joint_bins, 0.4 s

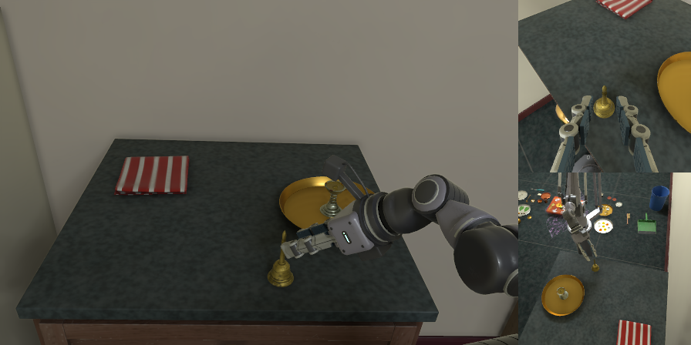R joints 48 -39 117 34 54 132, 280 -151 97, 73 -14 -67, -19 -98 -1, 32. Camera 104 352 531, 39 -77 -51, -88 -47 4

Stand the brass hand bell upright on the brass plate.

111 185 192 117 119 147 76
